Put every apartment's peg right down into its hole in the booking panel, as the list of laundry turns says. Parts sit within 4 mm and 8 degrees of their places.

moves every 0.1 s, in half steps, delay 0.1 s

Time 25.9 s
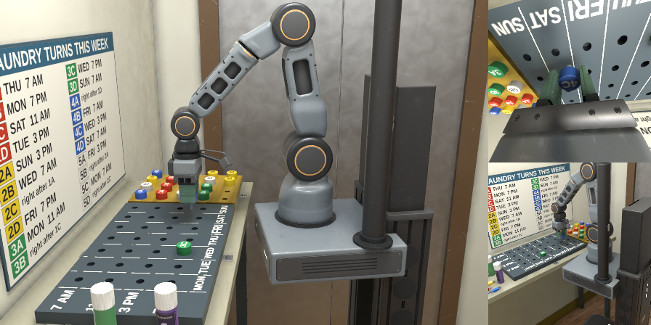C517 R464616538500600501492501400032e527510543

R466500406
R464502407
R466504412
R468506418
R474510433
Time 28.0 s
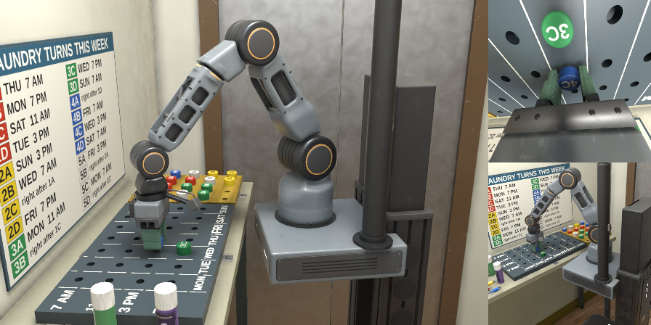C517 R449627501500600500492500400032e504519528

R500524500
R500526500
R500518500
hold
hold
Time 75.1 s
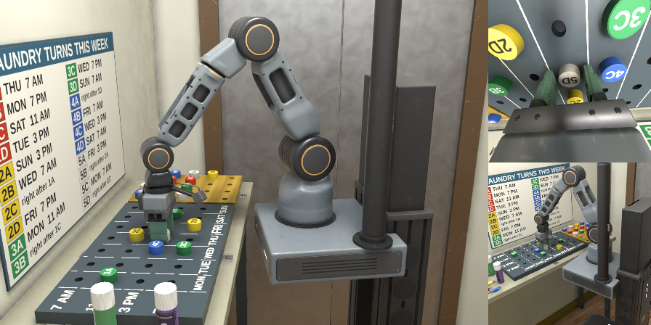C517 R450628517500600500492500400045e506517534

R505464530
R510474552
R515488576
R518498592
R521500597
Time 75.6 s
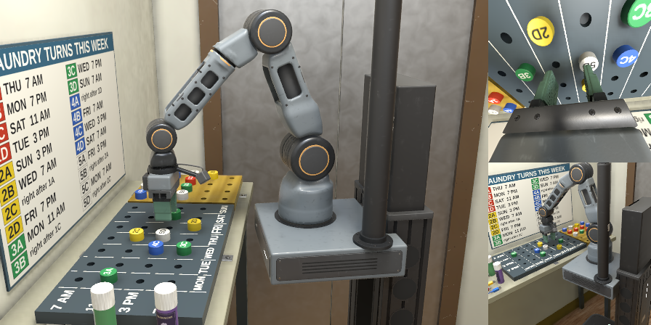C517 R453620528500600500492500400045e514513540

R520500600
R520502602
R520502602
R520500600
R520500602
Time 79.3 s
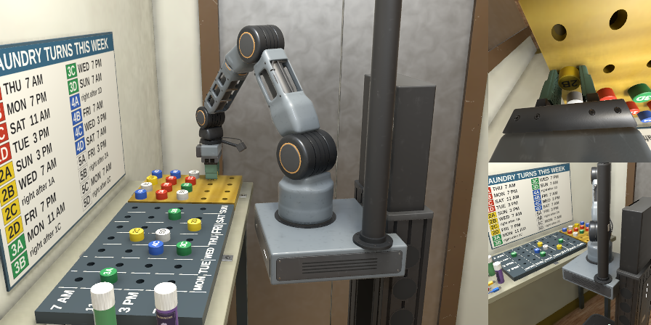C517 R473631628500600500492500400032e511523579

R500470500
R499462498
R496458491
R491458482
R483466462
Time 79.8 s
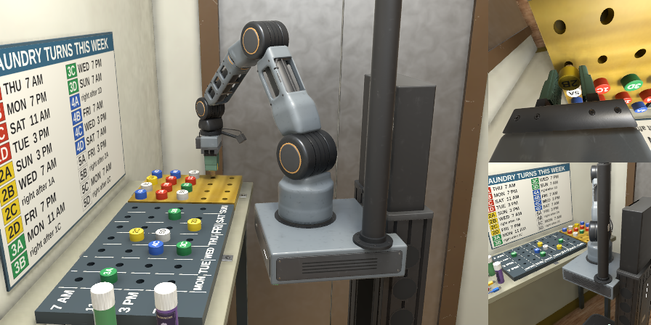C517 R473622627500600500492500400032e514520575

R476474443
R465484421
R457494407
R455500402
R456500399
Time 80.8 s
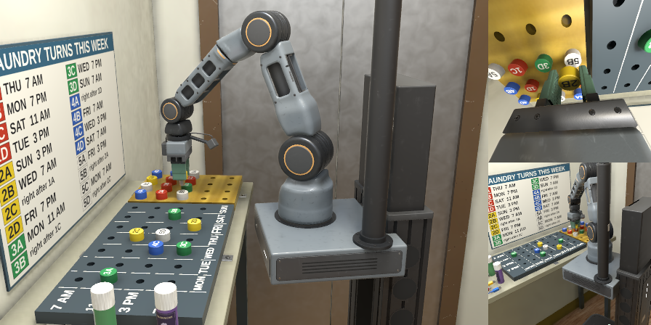C517 R453616582501600500492500400032e513514555

R454500400
R454500400
R454500400
R454500400
R454500400
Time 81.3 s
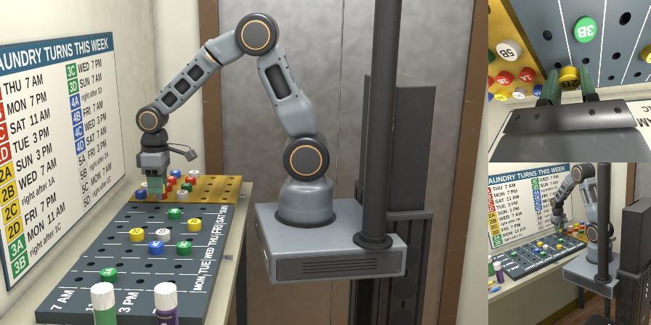C517 R441616555501600500492500400032e508515547

R454502400
R454500400
R454500400
R456500399
R457504405
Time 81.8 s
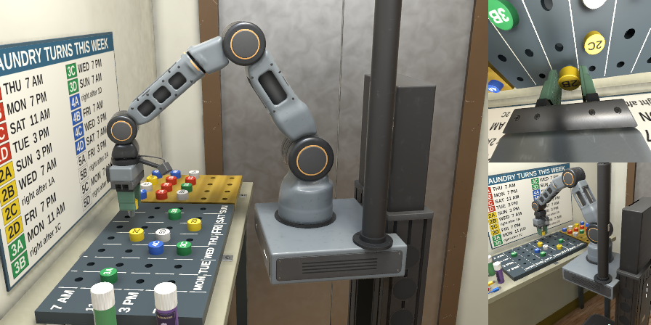C517 R428616528501600500492500400032e498520538

R460506413
R468508429
R477510447
R484512465
R490512480
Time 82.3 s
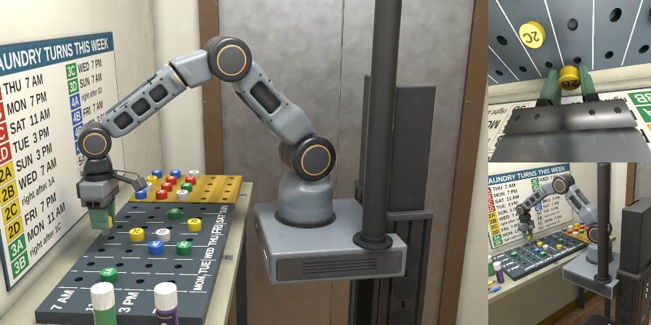C517 R419618506500600500492500400032e490528529

R495508491
hold
hold
hold
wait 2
R501510502
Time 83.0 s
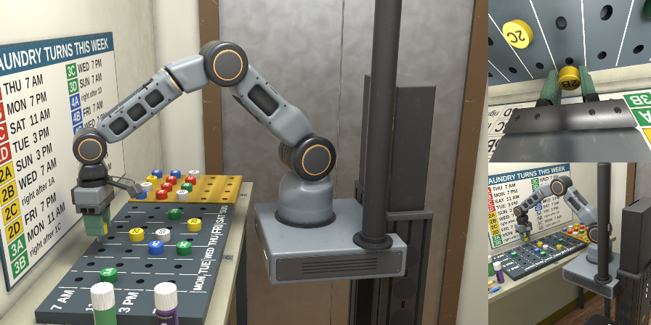C517 R417620503500600500492500400032e488529527

R499520503
R498526501
R499524498
R502522499
R500518500
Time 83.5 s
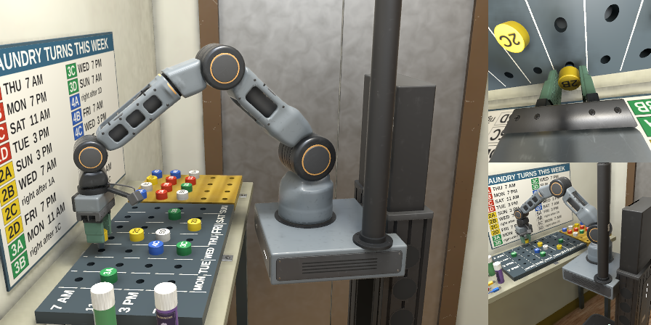C517 R417625504500600500492500400032e486531527

R498518501
R500520500
R500524500
R500526500
R500518500
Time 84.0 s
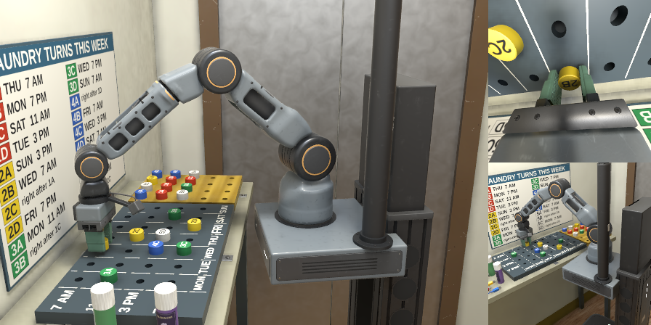C517 R417630504500600500492500400032e484533526

hold
hold
R500508500500500500510
R500504500500500500513
R500502500
hold
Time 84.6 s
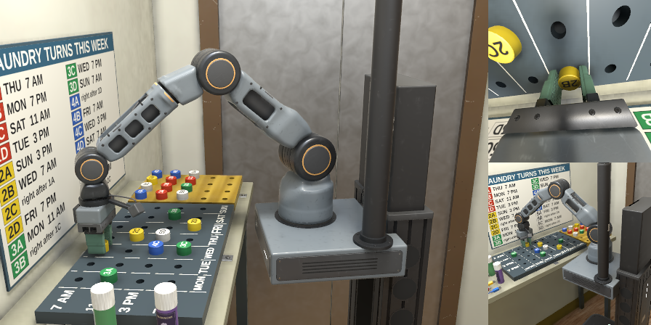C517 R417631504500600500492500400032e484534526

hold
R500496500
R500486500
R500474500
R501464504
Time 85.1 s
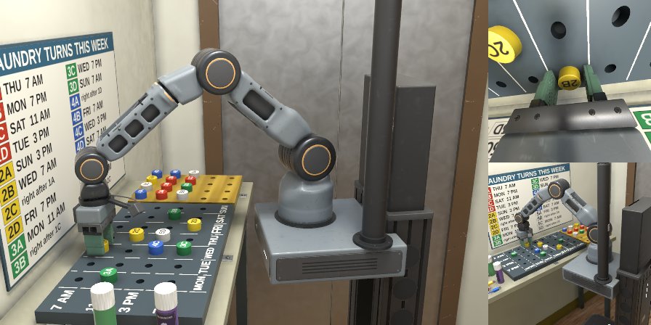C517 R417630504500600500492500400045e484533526

R504458509
R510464526
R520474546
R531486568
R538496582
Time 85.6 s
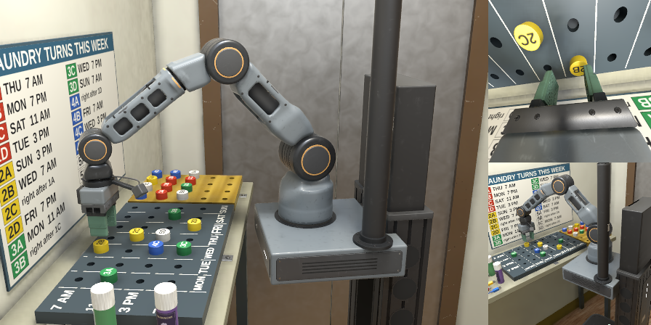C517 R420621509500600500492500400045e490527530

R541500589
R539500590
R539500590
R539500588
R540500587
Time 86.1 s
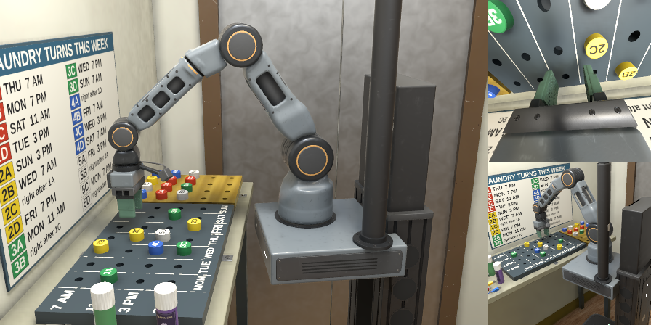C517 R431620533500600499492499400045e499520540

R541500589
R539500590
R539500588
R539500590
R539500590
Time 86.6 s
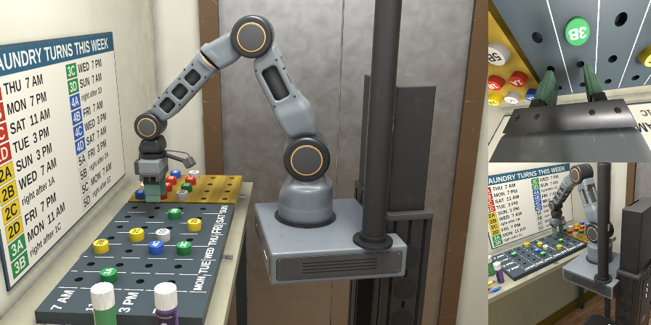C517 R442620557500600499492499400045e506516548

R537504584
R534506577
R528508562
R521508550
R512510532
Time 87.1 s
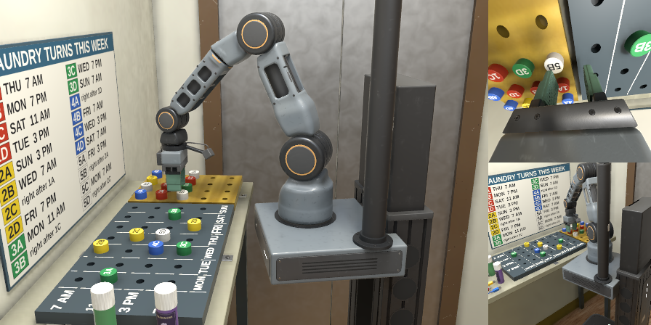C517 R451621577500600499492499400045e511515555

R507510517
R503508507
hold
R500500500
hold
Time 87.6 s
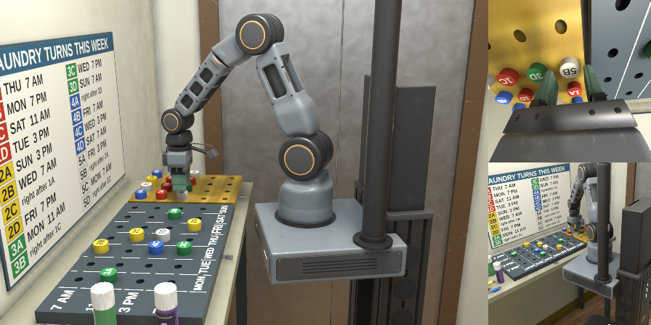C517 R454623583500600500492500400045e510515557

hold
R500512500
R500524500
R498530501
R499530503500500500478
R500522500
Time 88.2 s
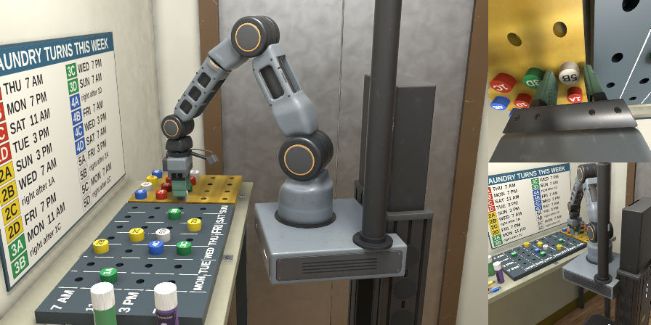C517 R454628583500600500492500400045e507517558

R502512499
R500506500
hold
hold
R500502500500500500490
R500502500500500500490
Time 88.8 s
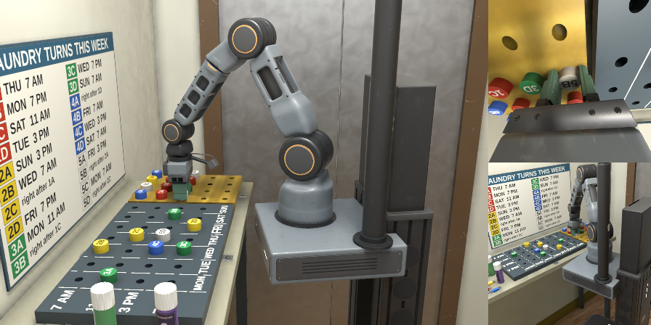C517 R454631583500600500492500400032e505518559

R500500500
R500494500
R500484500
R500470500
R502460499
R506458493
R513460484
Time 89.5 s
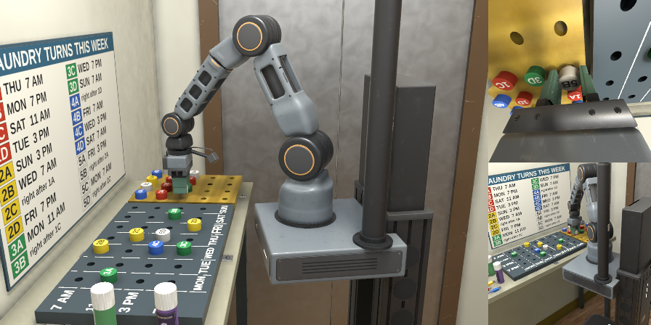C517 R454625583500600500492500400032e509516558

R524464469
R534470455
R546486441
R552500435
R547508443
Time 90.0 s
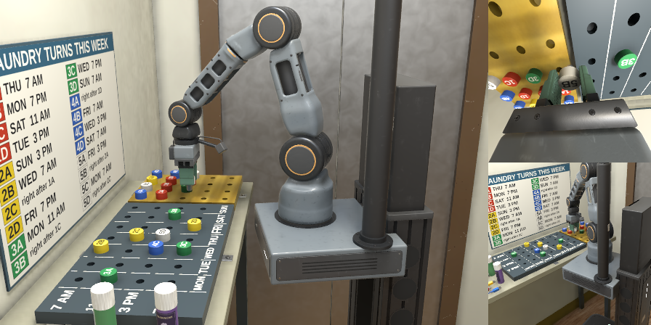C517 R462617574500600500492500400032e522511550

R535512458
R521514472
R511512485
R506508493
R501502497
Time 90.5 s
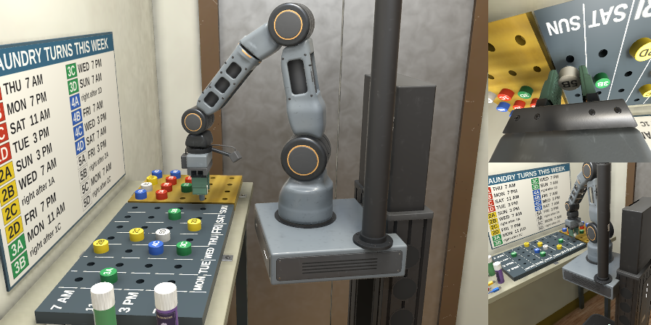C517 R470619563500600500492500400032e528510547

hold
hold
hold
R500510500
R500520500
R500524500
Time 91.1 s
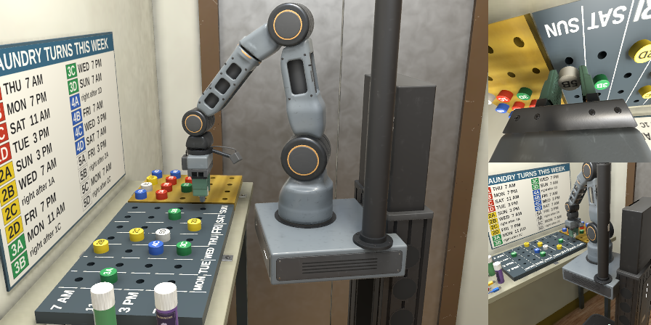C517 R471621563500600500492500400032e527510547

R500524500
R500522500
R500518500
R500518500
R500520500
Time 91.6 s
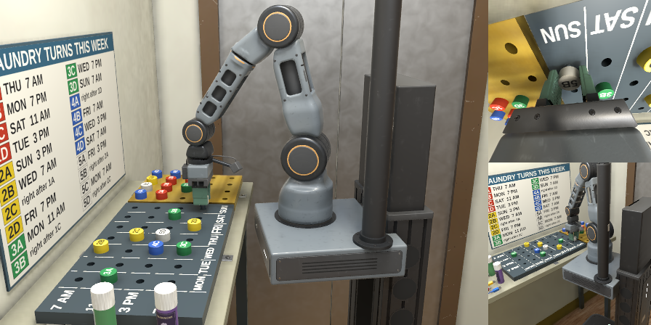C517 R470627563500600500492500400032e522511549

R500526500
R500526500
R500516500
hold
hold
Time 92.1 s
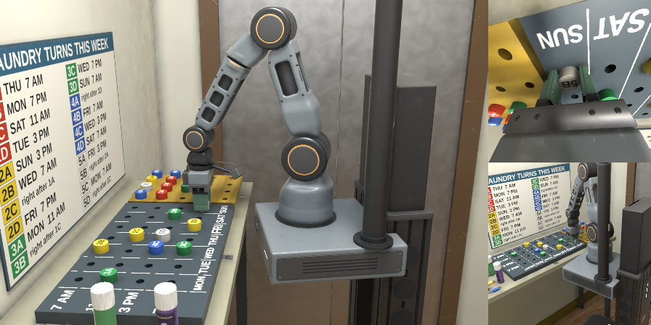C517 R471631563500600500492500400032e518512550

R500508500501500502510
R500504500501500502513
R500502500500500500500
hold
hold
